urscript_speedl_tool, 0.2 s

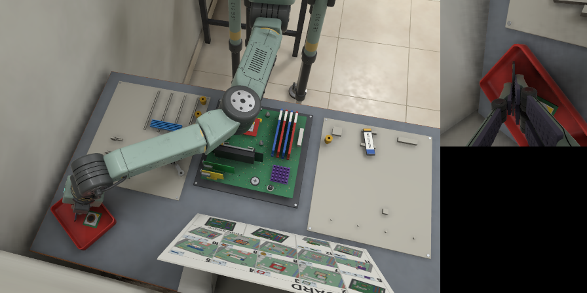R -428 869 255, -50 87 0, 87 50 1, 2. Base. Camera 1681, -6 90 43, 100 7 0

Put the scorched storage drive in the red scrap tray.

speedl(in_tool([-0.001, 0.000, 0.030, 0.00, 0.00, 0.00]), a=5)
rq_move(255)
set_base([0.000, 0.000, 0.00])
